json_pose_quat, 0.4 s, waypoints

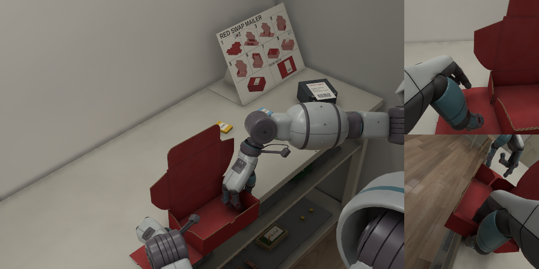R 635 -71 22, -1 -13 -99, 8 99 -13, 4, tips 20 42 153, 28 65 153, 6 67 153. L 656 211 60, 10 -53 -85, -99 -12 -4, 44, tips 22 -14 153, 22 -103 154, 8 -55 93. Base. Camera -90 835 1154, 56 -57 -60, -71 -70 0
{"right": {"position": [0.635, -0.071, 0.022], "rotation": [0.005, -0.040, -0.997, 0.064], "gripper": 0.004, "thumb": [0.020, 0.042, 0.153], "index": [0.028, 0.065, 0.153], "middle": [0.006, 0.067, 0.153]}, "left": {"position": [0.656, 0.211, 0.060], "rotation": [0.169, 0.715, -0.641, 0.221], "gripper": 0.044, "thumb": [0.022, -0.014, 0.153], "index": [0.022, -0.103, 0.154], "middle": [0.008, -0.055, 0.093]}, "base": [0.000, 0.000, 0.000]}

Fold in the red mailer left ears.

{"right": {"position": [0.635, -0.076, 0.009], "rotation": [0.003, -0.040, -0.997, 0.070], "gripper": 0.000, "thumb": [0.025, 0.071, 0.142], "index": [0.029, 0.051, 0.147], "middle": [0.006, 0.060, 0.150]}, "left": {"position": [0.652, 0.261, 0.080], "rotation": [0.151, 0.753, -0.612, 0.187], "gripper": 0.045, "thumb": [0.021, -0.013, 0.153], "middle": [0.008, -0.054, 0.094]}}
